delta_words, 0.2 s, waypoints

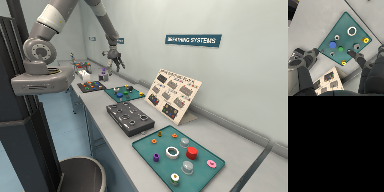R -243 261 1138, 1 100 2, 32 -2 95, 96, tips 0 -67 176, 30 124 157, 0 53 178, -30 124 157. Base. Camera 487, 2 39 92, 100 -4 0

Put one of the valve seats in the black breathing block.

R down 31 away 5 cw 5 close 19t500509500i500500500m500488500r500500500
